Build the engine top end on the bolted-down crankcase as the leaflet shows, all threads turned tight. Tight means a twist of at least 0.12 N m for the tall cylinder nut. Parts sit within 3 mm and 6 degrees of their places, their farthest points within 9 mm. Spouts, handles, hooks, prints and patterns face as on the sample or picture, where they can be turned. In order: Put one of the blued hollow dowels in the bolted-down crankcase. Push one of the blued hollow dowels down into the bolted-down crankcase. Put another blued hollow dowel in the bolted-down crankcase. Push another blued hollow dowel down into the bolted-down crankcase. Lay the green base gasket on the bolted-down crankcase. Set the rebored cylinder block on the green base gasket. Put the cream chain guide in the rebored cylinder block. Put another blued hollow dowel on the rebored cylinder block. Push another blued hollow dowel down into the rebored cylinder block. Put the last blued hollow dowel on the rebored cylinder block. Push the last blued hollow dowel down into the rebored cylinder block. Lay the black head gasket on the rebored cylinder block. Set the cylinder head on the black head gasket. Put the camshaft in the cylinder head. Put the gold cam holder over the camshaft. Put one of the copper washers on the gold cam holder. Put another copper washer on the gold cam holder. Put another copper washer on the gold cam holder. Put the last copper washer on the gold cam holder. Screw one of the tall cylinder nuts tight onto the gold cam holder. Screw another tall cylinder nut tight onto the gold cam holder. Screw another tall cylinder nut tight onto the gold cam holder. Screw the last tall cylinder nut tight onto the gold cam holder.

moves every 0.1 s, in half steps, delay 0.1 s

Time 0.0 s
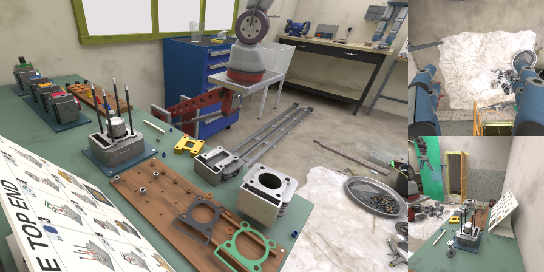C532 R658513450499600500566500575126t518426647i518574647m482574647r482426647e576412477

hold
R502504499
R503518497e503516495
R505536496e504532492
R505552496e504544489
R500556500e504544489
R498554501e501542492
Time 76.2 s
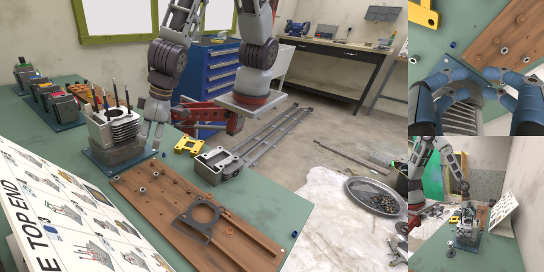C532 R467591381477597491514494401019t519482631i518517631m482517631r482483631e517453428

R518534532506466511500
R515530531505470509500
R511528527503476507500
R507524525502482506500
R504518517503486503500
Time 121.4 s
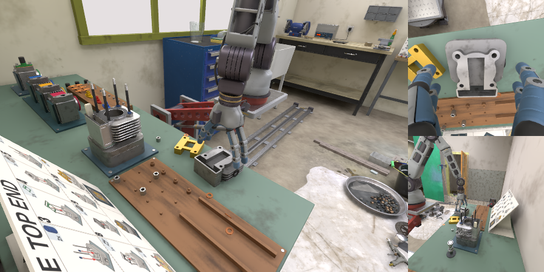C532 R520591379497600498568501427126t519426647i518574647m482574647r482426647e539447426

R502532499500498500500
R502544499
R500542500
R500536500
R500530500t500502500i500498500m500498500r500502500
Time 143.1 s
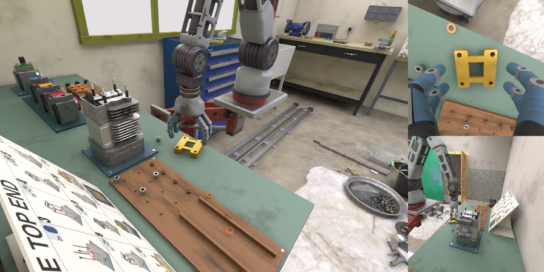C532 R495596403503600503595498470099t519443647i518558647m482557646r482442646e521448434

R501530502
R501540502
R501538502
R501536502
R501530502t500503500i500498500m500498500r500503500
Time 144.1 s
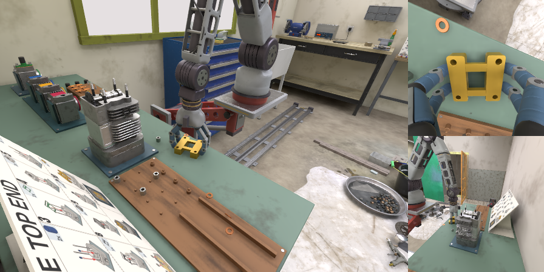C532 R495606404500600500595500470082t519452646i518550646m482551646r482450646e516454427

Rt500505501i500483500m500482500r500517500
Rt500518499i500466496m500466496r500533496
Rt500529496i500455489m500454489r500546489
Rt500528496i500457489m500457489r500547489
Ri500458490m500458490r500546489
Rt500525497i500461491m500461491r500543491
R500492500t500521498i500466494m500465494r500538494
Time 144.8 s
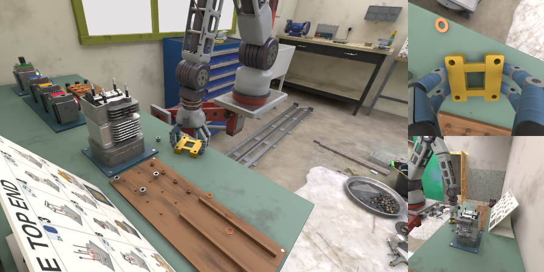C532 R495606404500600500595500470078t519451647i518546647m482546647r482452646e516454428

R500478500t500520498i500468494m500467494r500536494
R497460500498500501500t500519499i500469495m500469495r500535495
R493442501497502503500i500470495r500534495
R481416502495508504500m500470495
R467390506494512505500
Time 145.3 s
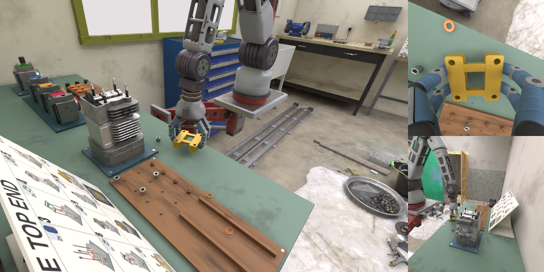C532 R495597404499600499595501469079t519451647i518546647m482546647r482451646e519449432

R452372508492516506500t500518498
R442368508494520505500
R435368506497522503500
R430372505500522500500t500518499i500471495
R423376500503522500500
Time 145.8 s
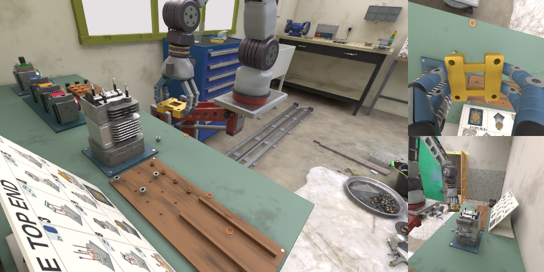C532 R481566405495600495589502454079t519451647i518546647m482546647r482451646e532437453

R414384495502520499500i500472496m500471496r500532496
R401400485503520497500
R385424475505520493500
R378456460508518494500r500533495
R377484453505512493500
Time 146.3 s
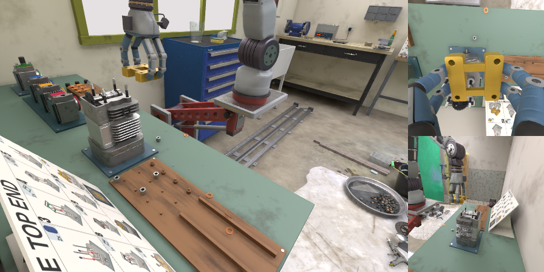C532 R457541402497600498579501439079t519451647i518546647m482546647r482451646e529437456

R397502455505508496500
R424508466502506499500
R460506479
R481502492
hold
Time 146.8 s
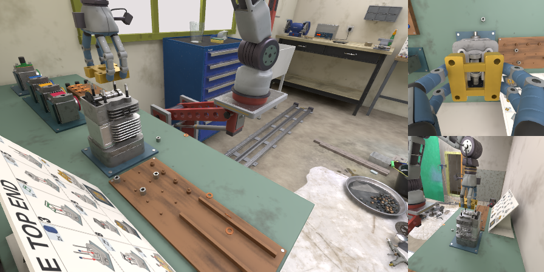C532 R437542394500600501576501434079t519451647i518546647m482546647r482451646e511448445

hold
hold
R502508499
R503518500
R503522500
R500518500
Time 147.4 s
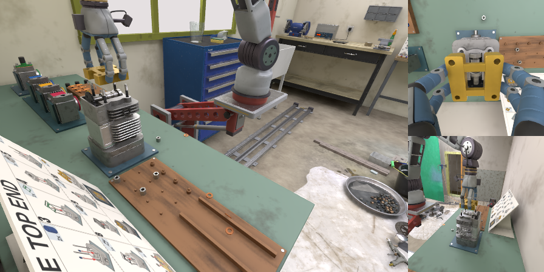C532 R437543394500600501576501435079t519451647i518546647m482546647r482451646e510448444

R499514498
R500512500
R501508502
R500506500
R500504500
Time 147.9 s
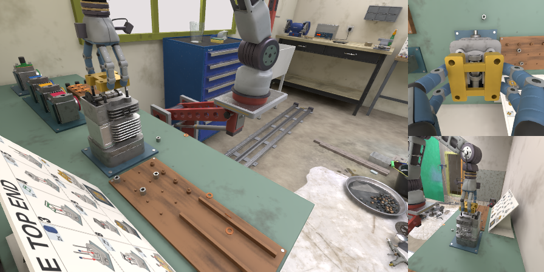C532 R437547394500600501576501435079t519451647i518546647m482546647r482451646e509449444

hold
hold
hold
R500512500
R500526500
R500534500
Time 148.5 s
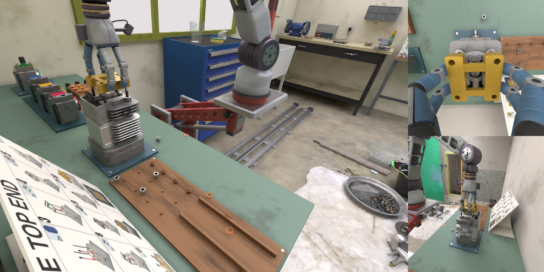C532 R437548394500600501576501435079t519451647i518546647m482546647r482451646e509449444

R500528500
R500524500
R500518500
R500510500
hold
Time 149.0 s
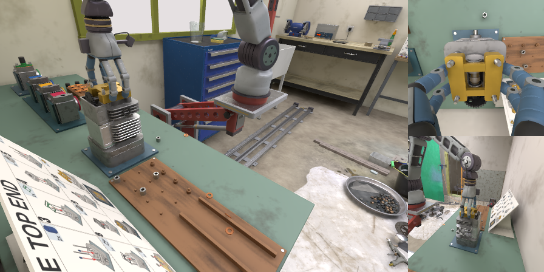C532 R437555394500600501576501435079t519451647i518546647m482546647r482451646e507451442

hold
R500500500t500509500i500485499m500485499r500517499
R500498500t500499500i500500501m500500501r500500501
Ri500501500m500501500r500499500
hold
Rt500499500i500500499m500500499r500500499
Ri500501500m500501500r500499500
Rt500495500i500505500m500505500r500496500
Rt500494500i500509500m500509500r500492500
Rt500496500i500507500m500507500r500495500
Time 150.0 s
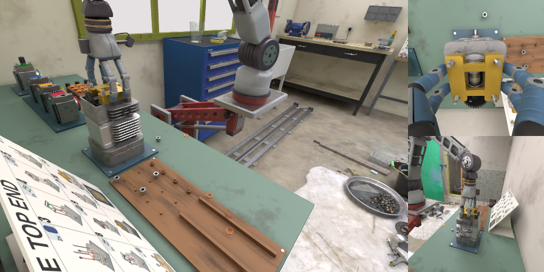C532 R437556394500600501576501435088t519446647i518551647m482551647r482447646e507451442

Rr500498500
hold
R500490500
R501476502
R504456499
R511442491
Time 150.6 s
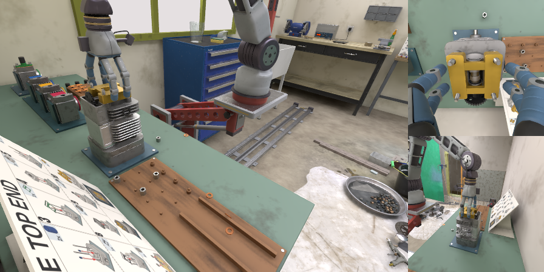C532 R437553394500600501576501435096t519444647i518556647m482556647r482443646e508451443

R533444471t500506500i500497500m500497500r500504500
R563460444t500509500i500493500m500494500r500508500
R588484424499500498500t500512499i500490500m500490500r500511500
R597508414i500489498m500489498r500512498
R600528411498500501500t500505498i500489493m500488494r500512493
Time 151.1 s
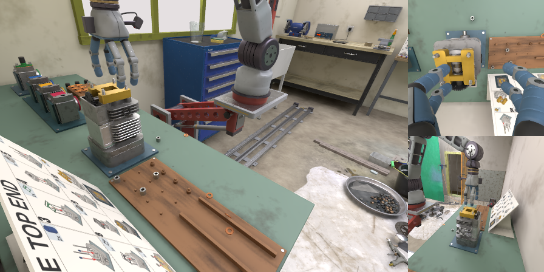C532 R448543384500600501576501434082t519452647i518550647m482551647r482450646e516447442

R600544411498500501500t500503498i500489489m500489490r500511489
R596556415t500504495i500489486m500489486r500511486
R591568419t500506492i500490490m500490489r500510490
R588576424497500500500t500508488i500490494m500490493r500510494
R585582426t500510490i500489498m500490498r500510499
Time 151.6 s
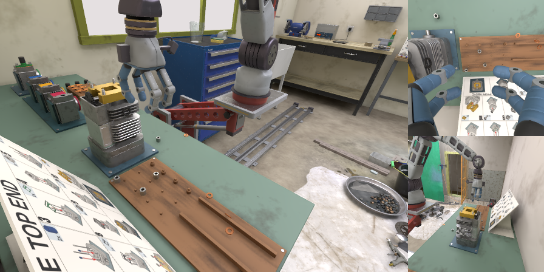C532 R473554363499600500575501434055t519461641i518532632m482532633r482468632e523449431

R583584428t500509494i500494500m500494500r500505500
R580590427t500507497i500495500m500495500r500505500
R579590429497498500500t500505499i500497500m500497500
R577592430t500505500
R579588429497500503500t500505500
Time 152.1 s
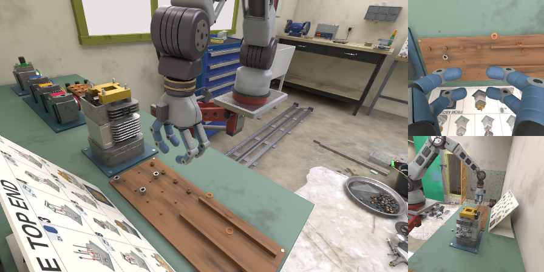C532 R493576344499600499576501435033t519473631i518522631m482523631r482478631e528458414

R580586427t500504499i500498499m500498499r500502499
R583578428t500506498i500493497m500493497r500507497
R581570429t500501500i500501500m500499500r500501500
R569554439i500502501m500501501r500499501
R549536455
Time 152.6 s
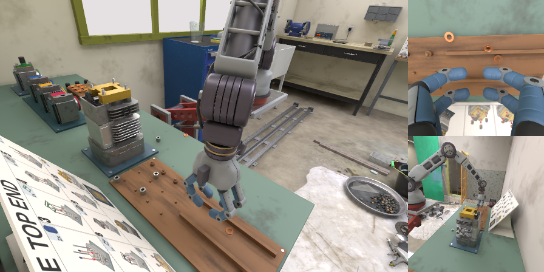C532 R511594328497600499576501435022t519480630i518518629m482518629r482482629e535472397

R527518476
hold
R502500499
hold
hold
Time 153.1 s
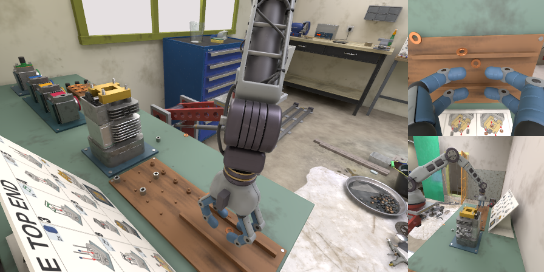C532 R520601320497600498576501435026t519479631i518521631m482521631r482480630e538478392

R500510500
R499522498499500498500
R499534498
R499536498
R500532500
R500524500t500502500i500498500m500498500r500502500
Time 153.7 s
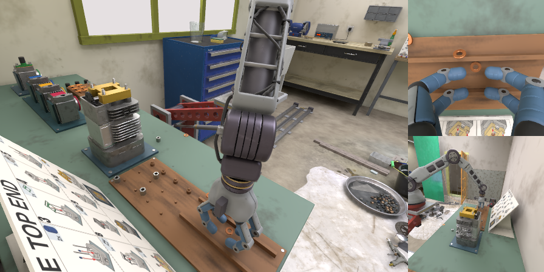C532 R520606320498600498576500435026t519479631i518521631m482521631r482480630e538481390

R500516500503500497500t500506500i500495500m500495500r500505500
R500508500506498495500
Ri500495500m500495500r500505500
R500502500t500502500i500495500m500495500r500505500
Rt500502500i500495500m500495500r500505500
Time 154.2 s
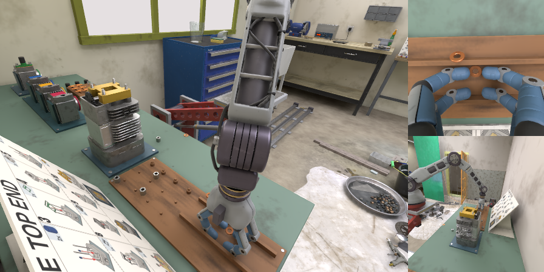C532 R520610320500600500576500435016t519484630i518516630m482516630r482484630e537484389

Rt500503500i500495500m500495500r500505500
Rt500498500i500501500m500495500r500505500
Rm500495500r500505500
Rm500495500r500505500
Rm500495500r500505500
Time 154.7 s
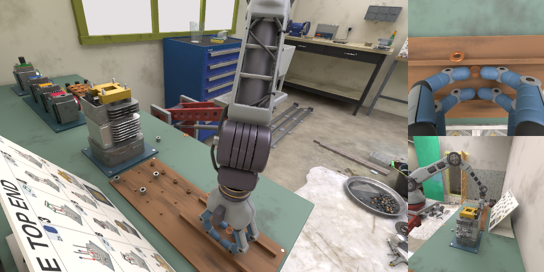C532 R520610320500600500576500435015t519484630i518514630m482509630r482491630e537484389

Rt500503500i500497499m500498499r500502499
Rt500506498i500493497m500495497r500504497
Rt500507498i500491497m500494496r500506496
Rt500505499i500494498m500496498r500504498
Rt500505498i500493497m500496497
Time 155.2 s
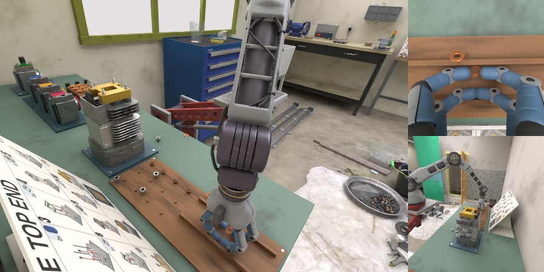C532 R520610320500600500576500435013t519485631i518514630m482506630r482494630e537484389

R500500500i500492496m500495497r500505497
R500494500
R498486501
R498478501t500506497i500491496m500494497r500507497
R492468506500502500500
R479452515
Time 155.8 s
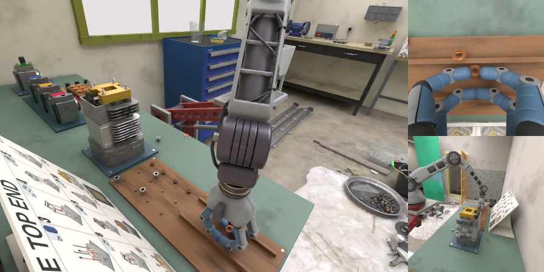C532 R520607320500600500576500435012t519485631i518514630m482506630r482494630e537483390

R454434532500504500500
R432418547500504500500
R414412559500506500500
R408412564500508500500
R405416567502508499500
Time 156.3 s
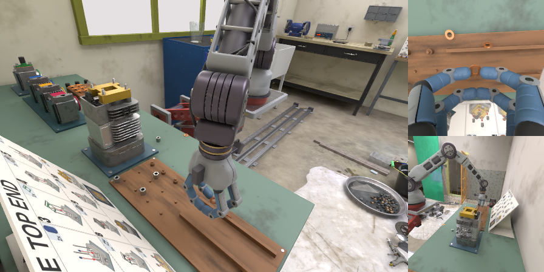C532 R507591329500600500574500433012t519486631i518514631m482506630r482495630e532470400

R403418568502508499500
R402422569500508500500
R401422572501510502500
R400426571501510502500
R399428572503510500500
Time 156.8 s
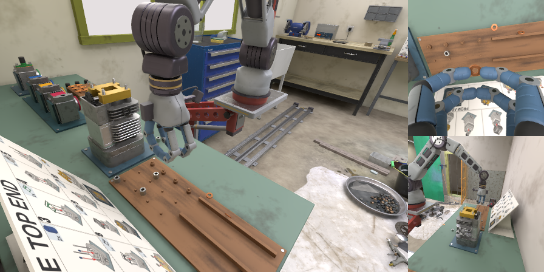C532 R483570346501600499569499427012t519486631i518514631m482506630r482495630e523458416

R397432573502510499500
R397434573500510500500
R395438574500508500500
R392444577501508502500
R391452581503508500500
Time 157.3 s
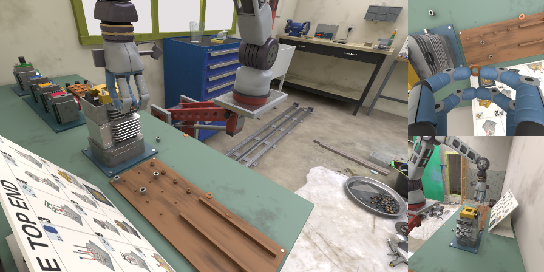C532 R458553364501600499562499422012t519486631i518514631m482506630r482495630e515453429

R391462581501508502500
R389478579500506500500
R394496576500506500500
R411508565
R438512545501504502500
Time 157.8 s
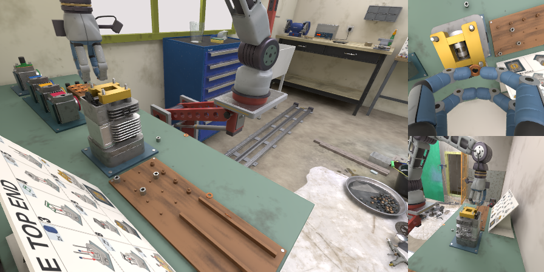C532 R430545384502600499558499418012t519486631i518514631m482506630r482495630e503456438

R466510525
R485506510
R497502503
hold
hold
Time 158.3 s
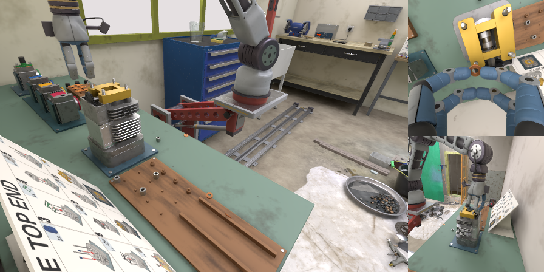C532 R421547390501600500556499417012t519486631i518514631m482506630r482495630e498459440

hold
hold
R500508500500500503500
R502518499
R502522499498500504500
R499520498
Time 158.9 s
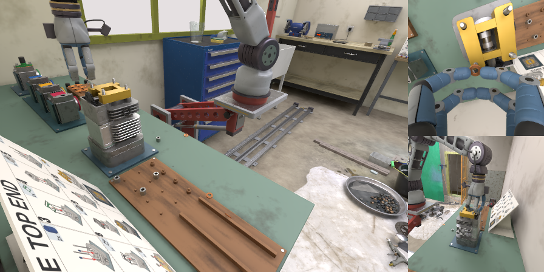C532 R422549390500600500556500417012t519486631i518514631m482506630r482495630e498459439

R500516500500500503500
R500514500
R500512500
R500512500
R500512500
